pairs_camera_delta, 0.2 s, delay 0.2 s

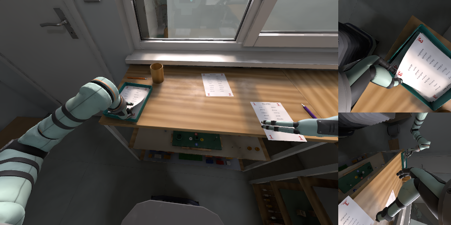R 362 44 357, 8 3 100, -99 -6 8, 81, tips 12 -19 98, 18 98 99, 4 98 100. L -170 -25 509, 23 -35 91, 11 -92 -38, 2, tips 13 -28 105, 13 -49 106, 5 -37 61. Base. Head 6 36. Camera 452, -3 -60 -80

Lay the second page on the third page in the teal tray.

R: position x=+0 y=+0 z=+0 thumb thumb_x=+0 thumb_y=+0 thumb_z=+0 index index_x=+0 index_y=+0 index_z=+0 middle middle_x=+0 middle_y=+0 middle_z=+0 | L: position x=-5 y=+14 z=-18 grip=+10 thumb thumb_x=+0 thumb_y=+6 thumb_z=+0 index index_x=+0 index_y=-8 index_z=-1 middle middle_x=+0 middle_y=+0 middle_z=+1 | base forward=+0 left=+0 turn_left=+0.0
